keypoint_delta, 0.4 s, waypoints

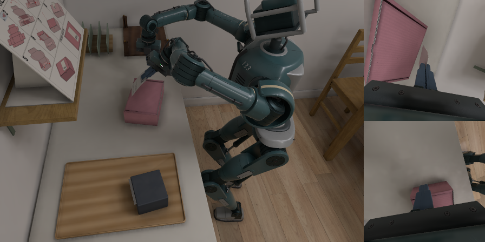R -116 817 1119, -1 100 -1, 100 1 -9, 0. L -120 762 940, -69 72 -7, -72 -69 -8, 0. Base. Camera 953, 4 74 67, 100 -6 0

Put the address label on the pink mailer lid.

R500500499495501501504501501 L500505510499498539492492533 B500500500
